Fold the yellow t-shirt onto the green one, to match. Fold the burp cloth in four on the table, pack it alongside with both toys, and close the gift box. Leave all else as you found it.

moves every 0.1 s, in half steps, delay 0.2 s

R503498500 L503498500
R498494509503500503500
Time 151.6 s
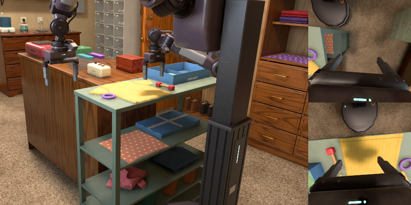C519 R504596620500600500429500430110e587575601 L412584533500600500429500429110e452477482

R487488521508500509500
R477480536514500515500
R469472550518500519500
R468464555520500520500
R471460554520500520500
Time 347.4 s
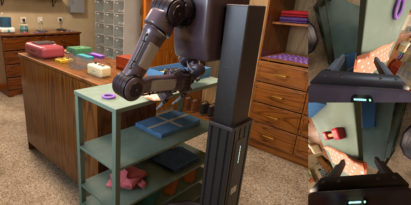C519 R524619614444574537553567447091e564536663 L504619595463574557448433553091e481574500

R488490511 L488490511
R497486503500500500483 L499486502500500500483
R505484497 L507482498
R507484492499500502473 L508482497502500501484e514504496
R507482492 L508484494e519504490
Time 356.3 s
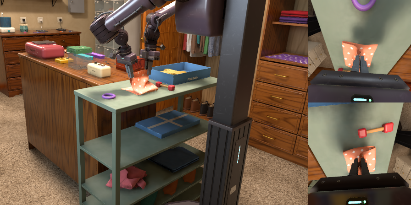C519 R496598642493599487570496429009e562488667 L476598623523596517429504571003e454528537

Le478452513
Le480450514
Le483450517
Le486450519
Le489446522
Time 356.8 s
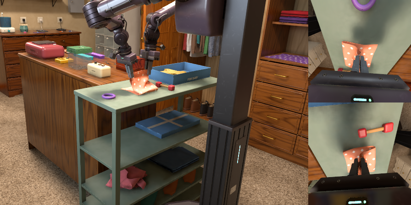C519 R496598642493599487570496429009e562488667 L476598623523596517429504571003e447515539

Le493450523
Le496452523
R499502502498500499500 L499502502498502499500e501458530
R489508509495500496500 L489508509490502499500e515478547
R481516518492498493500 L481514518484500500500e526496562
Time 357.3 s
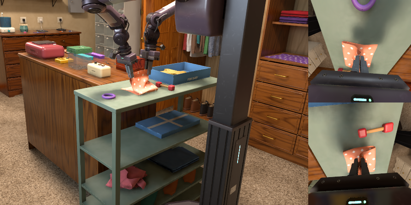C519 R496598642493599487570496429009e562488667 L475598623523596517429505570003e444501544

R480522523491498492500 L482522521482500500500
R483524520491500489500 L481524518480502501500
R484522515491500489500 L484524515480502499500
R488520511489500491500 L488524511483502496500
R492522509489500491500 L491526508486502495500
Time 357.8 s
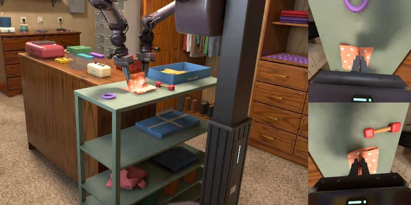C519 R492603647500598480570486430009e554492663 L470603627524597504430515570003e451499559

R492522509492500491500 L492526506487500494500
R493522505494500492500 L493526505490500494500
R496520502494500495500 L495520503494500495500
R499518502495500496500 L497518500
R500518500497500497500 L501516498498500499500
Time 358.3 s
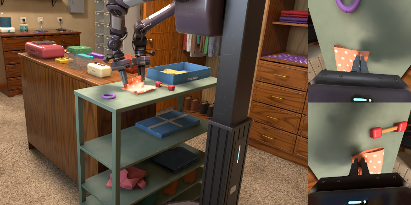C519 R488610650509595471568473432009e544499654 L467611631530595490432528568003e466505575

R501514498 L503510497
R504510498 L504506495
R503504497
hold
hold
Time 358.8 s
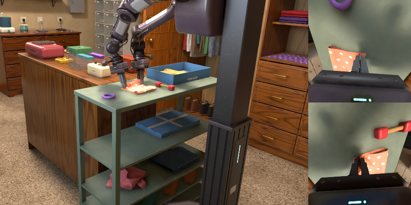C519 R488614651511594469567470433007e540505649 L466615632531594488433531568003e476511580

R505498497
hold
R505498497502500501505 L505500488500500500510
R505500497505500504500 L509504484503498503504
R504500498509500508508 L509498484509500508507
